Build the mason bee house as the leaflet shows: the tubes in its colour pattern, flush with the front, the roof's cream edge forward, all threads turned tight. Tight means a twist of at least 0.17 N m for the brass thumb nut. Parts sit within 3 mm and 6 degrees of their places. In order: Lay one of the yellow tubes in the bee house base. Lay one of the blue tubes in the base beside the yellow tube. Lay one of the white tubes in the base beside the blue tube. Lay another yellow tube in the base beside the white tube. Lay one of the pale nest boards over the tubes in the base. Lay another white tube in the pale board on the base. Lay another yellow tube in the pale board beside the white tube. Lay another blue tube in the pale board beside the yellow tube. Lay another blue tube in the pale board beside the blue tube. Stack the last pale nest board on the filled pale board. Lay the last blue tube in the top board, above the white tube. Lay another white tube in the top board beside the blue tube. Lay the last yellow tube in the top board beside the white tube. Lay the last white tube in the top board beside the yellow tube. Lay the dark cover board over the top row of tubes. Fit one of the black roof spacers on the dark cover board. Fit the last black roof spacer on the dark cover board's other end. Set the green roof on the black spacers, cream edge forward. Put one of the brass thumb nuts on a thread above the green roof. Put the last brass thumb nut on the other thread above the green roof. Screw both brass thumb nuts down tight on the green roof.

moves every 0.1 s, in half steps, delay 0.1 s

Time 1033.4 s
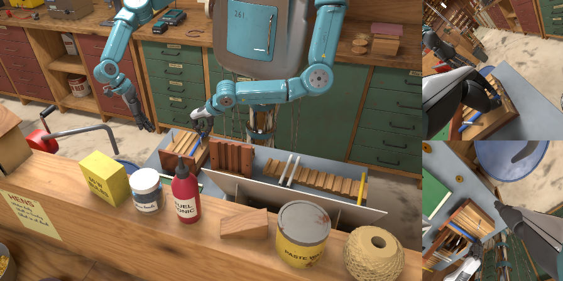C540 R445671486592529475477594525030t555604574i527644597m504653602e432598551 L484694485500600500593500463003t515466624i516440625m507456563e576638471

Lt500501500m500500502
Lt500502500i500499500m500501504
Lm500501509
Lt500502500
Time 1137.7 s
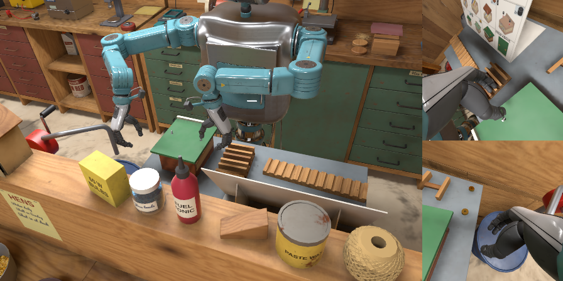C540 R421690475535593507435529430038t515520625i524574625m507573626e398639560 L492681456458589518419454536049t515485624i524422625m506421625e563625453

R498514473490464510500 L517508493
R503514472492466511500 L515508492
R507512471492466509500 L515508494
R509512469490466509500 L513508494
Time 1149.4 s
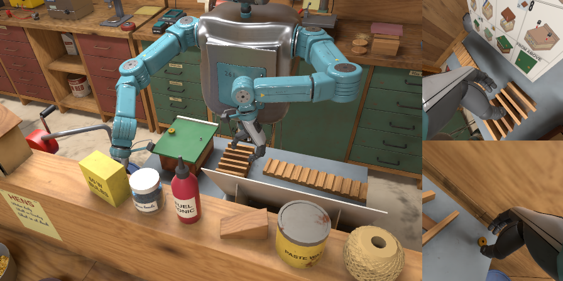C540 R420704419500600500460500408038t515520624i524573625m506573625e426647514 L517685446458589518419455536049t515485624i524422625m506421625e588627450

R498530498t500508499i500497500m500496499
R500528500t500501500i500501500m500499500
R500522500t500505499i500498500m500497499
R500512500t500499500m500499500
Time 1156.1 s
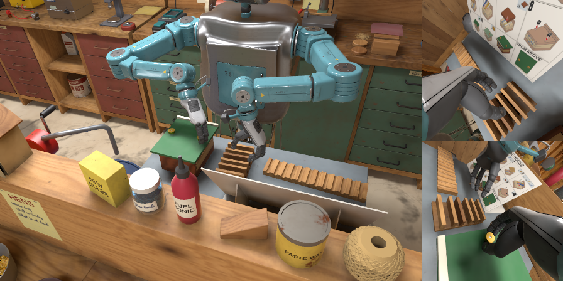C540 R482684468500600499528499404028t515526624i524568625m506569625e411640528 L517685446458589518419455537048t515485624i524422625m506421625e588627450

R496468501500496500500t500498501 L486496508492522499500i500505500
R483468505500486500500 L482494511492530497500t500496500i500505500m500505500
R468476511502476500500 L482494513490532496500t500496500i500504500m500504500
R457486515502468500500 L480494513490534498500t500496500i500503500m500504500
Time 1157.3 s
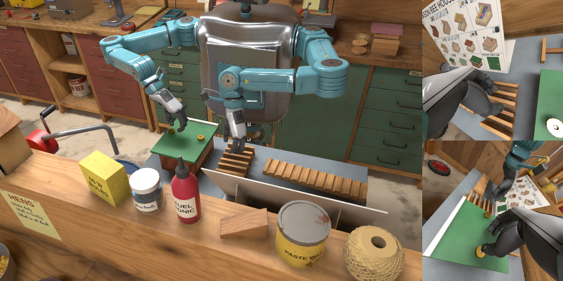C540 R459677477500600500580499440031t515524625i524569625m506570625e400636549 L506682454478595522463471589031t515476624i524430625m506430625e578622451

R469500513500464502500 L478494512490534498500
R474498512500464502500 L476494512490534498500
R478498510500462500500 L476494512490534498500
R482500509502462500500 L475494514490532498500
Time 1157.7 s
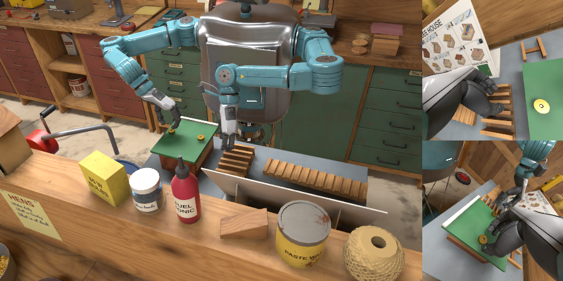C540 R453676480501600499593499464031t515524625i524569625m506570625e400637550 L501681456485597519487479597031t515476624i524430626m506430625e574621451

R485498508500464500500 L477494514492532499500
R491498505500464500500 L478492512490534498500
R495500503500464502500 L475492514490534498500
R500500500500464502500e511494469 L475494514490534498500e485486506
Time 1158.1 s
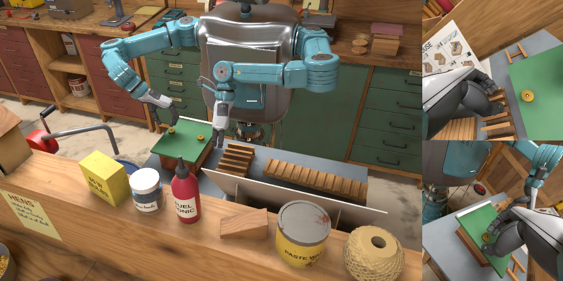C540 R451676481501600499600499490031t515524625i524569625m506570625e402638545 L496679459491598515511486598031t515476624i524430626m506430625e571619452

R504498499502464500500 L475494514490534498500
R509498497502464500500 L475492514490534498500
R511500496500464502500 L475494516492532499500
R511498496500464502500 L473494516492532499500
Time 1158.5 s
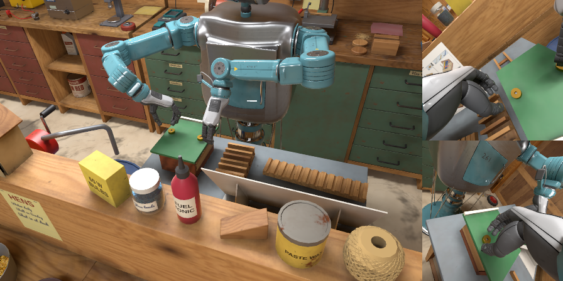C540 R453676480500600500598500517031t515524625i524569625m506570625e405638538 L491678462496599510535492593031t515476624i524430626m506430625e569617453

R513498496500464500500 L475492516490534498500
R513498496500464500500 L475492516490534498500
R511498496500464500500 L475494516490532498500
R507498493500466500500 L475494514492530499500
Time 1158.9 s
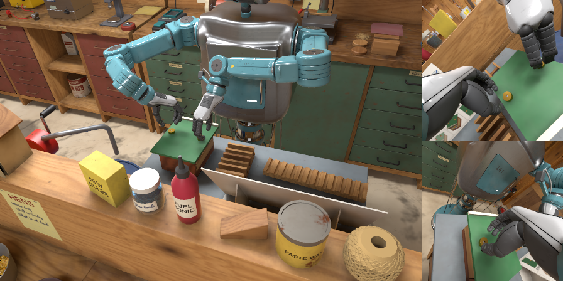C540 R455675480501600500590499543031t515524625i524569625m506570625e410638530 L485676465499600503557498582031t515476624i524430626m506430625e566616454

R507498495500472502500 L480494513492526499500
R505500497500484502500 L488496508496516499500
Le500490502
Re498492502
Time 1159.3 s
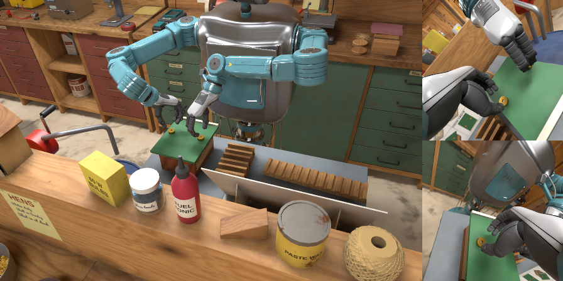C540 R456675479500600500583500555031t515524625i524569625m506570625e412638526 L482676467500600500567500574031t515476624i524430626m506430625e565615454

hold
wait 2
R500500500
hold
hold
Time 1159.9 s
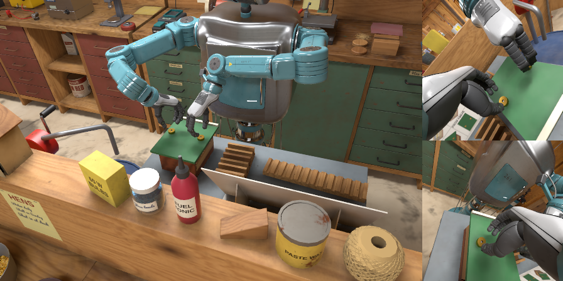C540 R456675479500600500584500555031t515524625i524569625m506570625e412637526 L482676467500600500567500574031t515476624i524430626m506430625e565615454

R500512500 L500512500
R498524500 L500524502
R498532500 L500530502500498500500
R498530502t500501499i500499500m500499500 L500530500t500499500i500502500m500501500
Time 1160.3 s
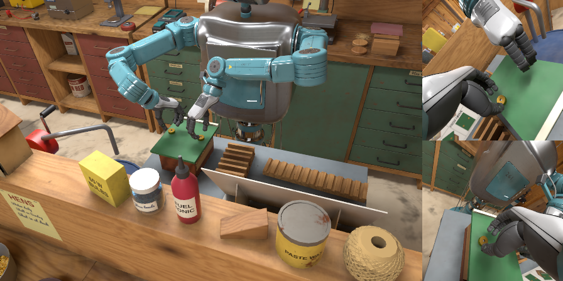C540 R456679479500600500584500555031t515524625i524569625m506570625e412639526 L482680467500600500566500575031t515476624i524430626m506430625e564617454

R498526502t500505499i500499500 L500526500t500496499
R500522500t500503500 L500520500t500498500i500502500
Rt500504500i500497500m500496500 L500512502500502500500t500495500i500505500m500504500
R500504500t500503500m500496500 Li500505500
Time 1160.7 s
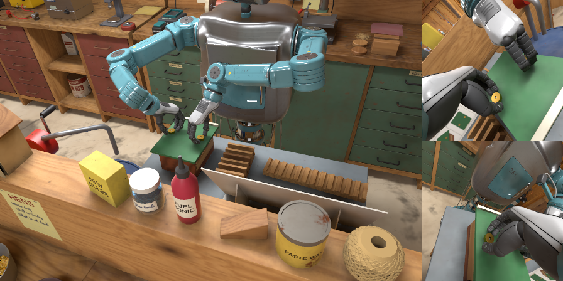C540 R456684479500600500584500555026t515527624i524568625m506568625e412641527 L482684467500600500566500575026t515473624i524433626m506432625e563620454

R500500500t500504500i500497500m500496500 L500500500t500496500i500505500m500504500
R500500500500508500500t500499500i500497500m500497500 L500500500500508500500t500499500i500501500m500499500
R500500500500546500500t500499500i500499500m500500501 L500500500500546500500t500495498i500502499m500501499
R500500500500584500500t500504499m500499499 L500500500500584500500t500491497i499504498m500503498e561500486
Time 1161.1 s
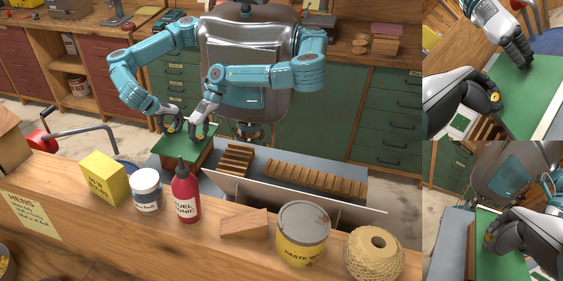C540 R456684479500600500590500543022t515527624i524565625m506565625e410642530 L482684467500600500576500564021t516471624i524436625m506434625e567620453

R500500500500594500500t501509498i500499500m500497499 L500500498500594500500t501489497e556484491
R500500500500586498500t501512497i499497499m500495498 L500498498500586500500i499505499m500504499
R500500500500580498500e470488568 L500498498500580500500t500491498
R500498502498578498500t502511497i499496499m500495498 L499498496502578500500t499491498
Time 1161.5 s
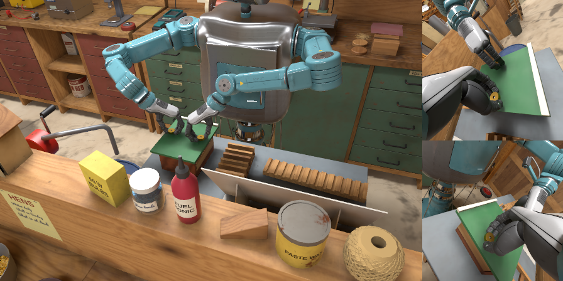C540 R455684479499600500598501479019t514530624i523564625m506564625e402641544 L483684467501600499600499505018t517469624i524437625m506435624e575618451

R500498502498576498500i500496499 L499498496502576500500
R500500500500576498500 L498498498500576502500e489546496
R502500500500582500500t502510498 L498498500500582502500
R502498500500588500500 L498498500502590500500
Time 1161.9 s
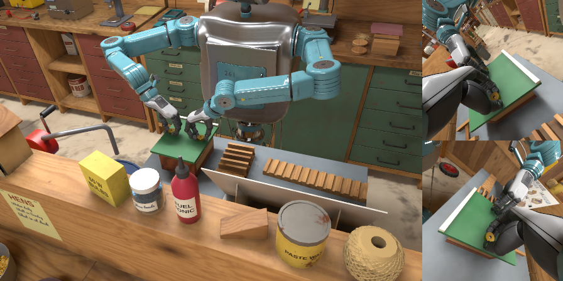C540 R455684479499600500570501429018t515531624i524564625m507564625e399638555 L483684467501600499587499450018t517469624i524437625m506436624e573627451

R502500502500590498500 L496498499502594500500
R502500500500592498500e505528493 L496498499502594500500e419522521
R500500500500596500500 L498498502500596500500
R500500500500604500500 L498498502500604500500
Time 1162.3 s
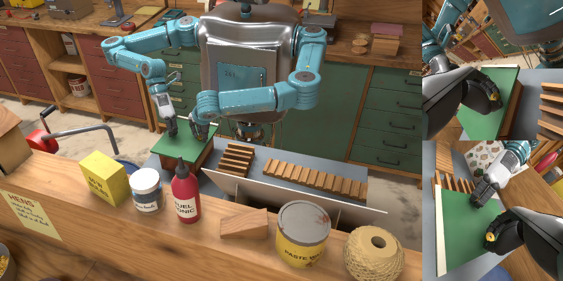C540 R456684479500600501510501400018t514531624i524564625m507564625e400642553 L483684467500600499535499406018t517469624i524437625m506436624e557634455

R500498498498588500500t502505498i499498499m500497499 L498498502500588500500t499495498i500502499m500502499
R500498498498548500500t500501500i500499500m500499500 L497498504500546498500t500499500i500501500m500501500
R500500500500514502500t500499500i500501500m500501500 Lt500501500i500499500m500499500
R500500500t500499500i500502500m500502500 Lt500501500i500498500m500498500
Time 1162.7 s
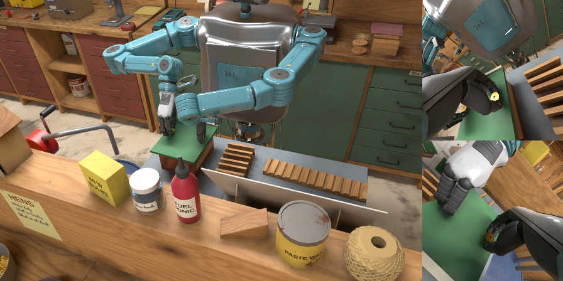C540 R456684479501600499470499405020t514529624i524564625m507564625e403645545 L483684467500600500496500400020t518471624i524437625m506436624e545635461

R500500500502478500500t500499500i500503500m500503500 L498498502500480500500t499501500i500497500m500497500e518494489
R500502500502436500500t500499500 L498500500500438500500t499501500i500497500
R500500500500406500500t500499500i500501500 L500500500500406500500m500499500e599496454
R500500500500400500500t500498500 L502500500500398502500m500501500
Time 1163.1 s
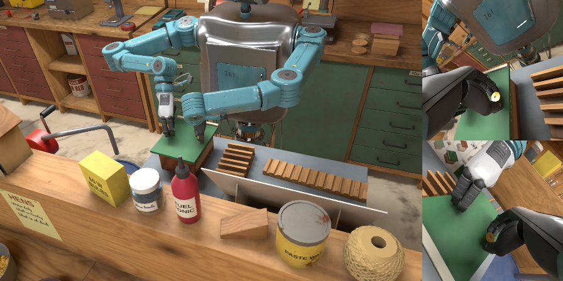C540 R456684479500600501509501400024t514528624i524567625m507567625e400643553 L482684467501600499534499406025t517473625i524434625m506433624e556634455

R498498500498402500500t501498500 L502498500500402502500m500501500
R496498499498406498500t501498500i500501500m500501500 L502498500502404502500t500501500i500499500e578466481
R498498500500408498500 L500500500502406502500t499501500m500499500e556436491
R500500498500416500500i500501501 L500500500502416502500i500499500m500499501
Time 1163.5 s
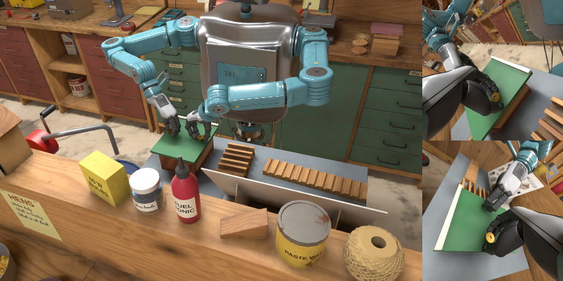C540 R456684479500600500572500430027t515526624i524568625m507568625e399641555 L482684467501600499588499452025t517473624i524433625m506434624e572626451

R500500498498426500500 L502500500502426502500i500499500m500498501
R500500500500432500500 L502500500500434500500t499501500
R500500500500432500500e516502452 L502500502500434500500e494454511
R500502500500428500500 L500500502502430500500e494502501
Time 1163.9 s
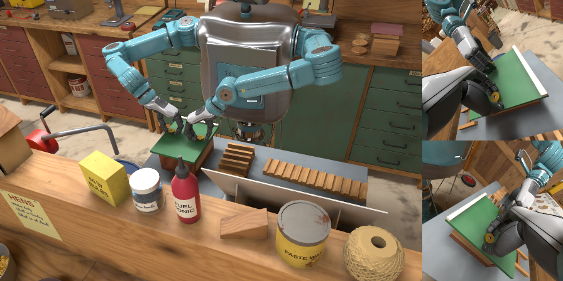C540 R456684479501600500597499476028t515526624i524568626m507568625e402643546 L483684467501600499600499501027t516474624i524432625m506432625e574613453

R500502500500426502500 L498500502502426502500e491544492
R500502498500418502500 L498498498500416502500e477550494
R500500500500404502500e542492422 L498498498498402502500
R500500500500416502500t500505500i500495500m500495500 L498498500498414502500t500495500i500505500m500505500
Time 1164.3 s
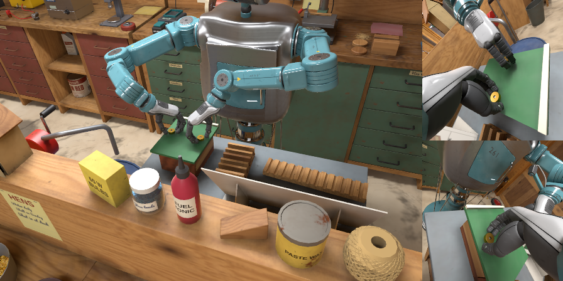C540 R456684479501600500593499537028t515526624i524568626m507568625e409643531 L483684467500600500580500559028t515474624i524432625m506432625e568620452

R500498500500456502500 L500498502498454500500
Rm500495500
Rt501503499i500499499m500501499 L500500500t500496499i500501500m500501499
R500500500500522500500t501506498i500498499m500500499 L500500500500522500500t500493498i499502499m500503498
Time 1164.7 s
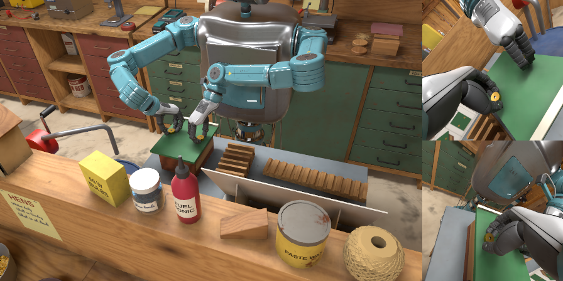C540 R456684479500600500584500555021t515528625i524563626m507564625e412642527 L482684467500600499567500574020t516471625i524436625m506435626e563620454

R500502500500564500500t501509497i499497498m499498498e467498549 L500500500502564500500t500491497i499503499m500504498
R500500500500592500500t501507498i499498499m499498499 L500500500502592500500
R500498502500592500500t501509498i499496499m500497499 L500500500500592500500t500489497i499505498m500505498e546488494
R500498500500582498500t502509498i499495499m500496499 L500500500500584500500
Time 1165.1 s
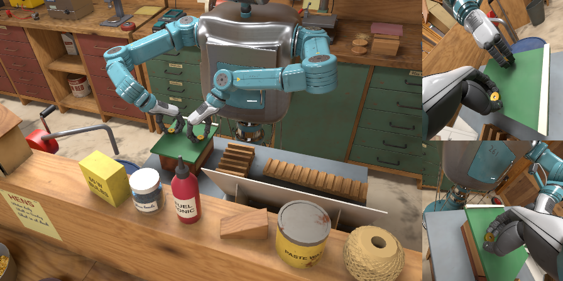C540 R455684479499600500600501502019t514530624i523564625m506564624e405642539 L483684467501600500596499528018t516469624i523437625m506436625e573619451

R500498500498578498500t502510498 L500498500500578500500i500505499
R500498500498576498500i499494499 L500498498500574500500i500504499
R500498500500574498500 L498500498500574500500e492534497
R500500500500578498500 L498500500500580500500
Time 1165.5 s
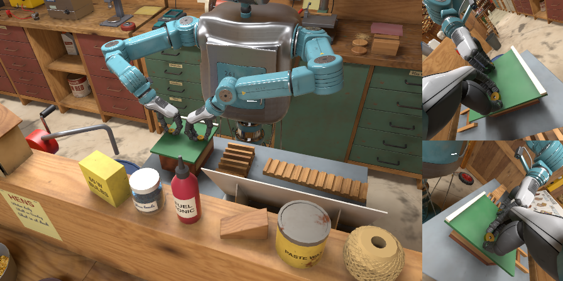C540 R456684479500600500585500448018t515530624i524563625m506564624e400641552 L483684467501600499596499473018t516469624i524437625m506436625e575623451

R500500500500584500500 L498498500502588500500
R500500500500590500500 L500498502502592500500
R500500500500596498500e502520502 L500500502500598500500e426530518
R500500500500600498500 L500500502500602500500
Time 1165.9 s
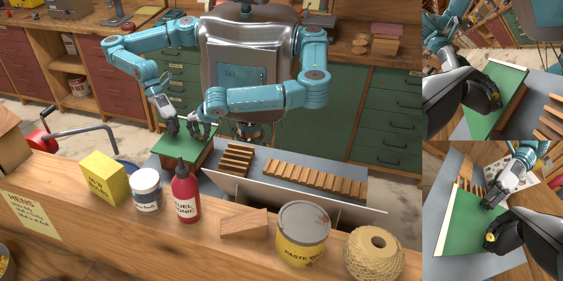C540 R456684479500600500536500407018t515530624i524563625m506564624e399641556 L483684467500600500559500419018t516469624i524437625m506436625e564633452

R500500500500606500500 L498498502500606500500
R500500500500602500500t501507498i499496499m500497499 L499498504500602498500t499492498i499503499m500504499
R498500500498566500500t500502500i500499500m500499500 L499498504498566498500t500497500i500501500m500501500
Rt500499500i500501500m500501500 Lt500501500i500499500m500499500
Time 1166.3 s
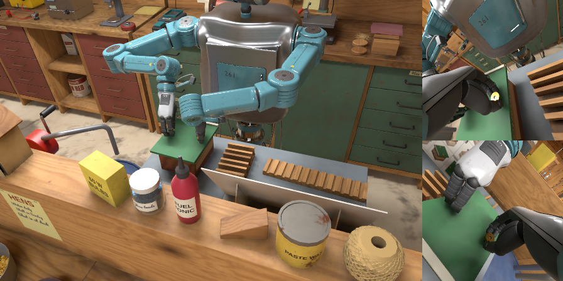C540 R456684479501600499471499404019t514530624i523563625m506564625e403645546 L482684467499600501497501400019t517470624i524437625m506436625e545635461

Rt501499500i500502500 Li500499500m500498500
Rt501499500i500502500m500502500 Lt499501500i500498500m500497500
Rt501498500i500503500m500503500 Lt499501500i500497500
Li500498500
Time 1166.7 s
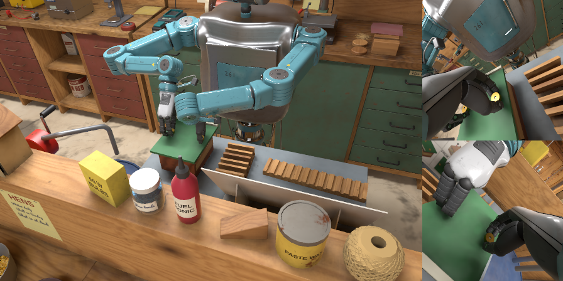C540 R455684479500600499470499405023t514528624i524565626m506566625e403646545 L482684467500600500495500400023t517472625i524435625m506434625e544635461

Rm500501500 Lt499501499
Rt500499500i500502500
R500500500502492500500i500501500 L500500500500492500500e509492495
R502500500502454500500m500500501 L500500500500454500500e549494474
R500500500500414500500 L500500498500414500500i500499500
